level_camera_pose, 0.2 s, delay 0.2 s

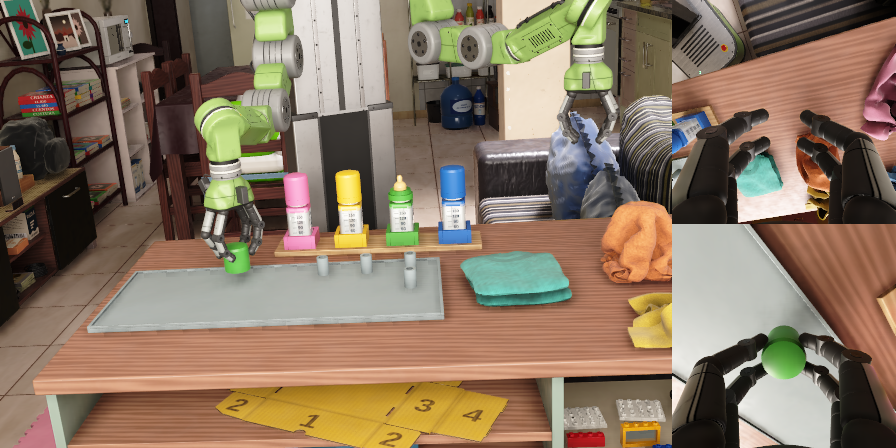R -240 524 1550, 0 100 0, 71 0 70, 33, tips 19 -24 146, 18 24 146, -18 24 146, -18 -24 146. L 483 382 1683, 0 100 1, 93 0 -36, 34, tips 18 25 146, 18 -25 146, -18 -24 146, -18 24 146. Base. Camera 594, -2 30 95, 100 8 0
R440631637500600500571500570033t500500500i500500500m500500500r500500500 L621595671500600501593500464034t500500500i500500500m500500500r500500500 B500500500

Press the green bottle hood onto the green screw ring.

R440630637500600500571500570018t500508498i500489497m500486496r500513496 L621594671i500499500m500499500
